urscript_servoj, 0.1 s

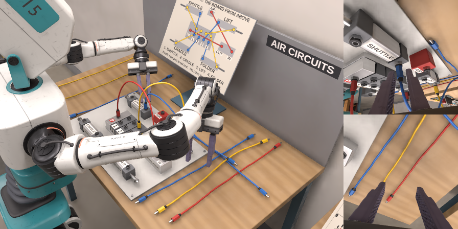R joints 110 41 -114 81 104 -101 7, 476 -330 133, -24 -23 -94, 49 -87 9, 63. L joints 78 23 -76 40 122 -96 -100, 545 117 84, -33 -65 -69, 89 -45 0, 23. Torso joints 384. Base. Camera -70 -924 1000, 45 62 -64, 81 -59 0
servoj([1.9142, 0.7093, -1.9917, 1.4143, 1.8089, -1.7649, 0.1276]) # right
rq_move(129) # right
servoj([1.3586, 0.4066, -1.3273, 0.6972, 2.1238, -1.6813, -1.7378]) # left
rq_move(210) # left
set_torso([0.384])
set_base([0.000, 0.000, 0.0000])

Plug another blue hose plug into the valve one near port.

servoj([1.8780, 0.6069, -2.0127, 1.2860, 1.7479, -1.7646, -0.0616]) # right
rq_move(200) # right
servoj([1.4023, 0.4646, -1.3238, 0.7492, 2.1240, -1.7240, -1.6665]) # left
rq_move(202) # left
set_base([0.000, 0.000, 0.0001])
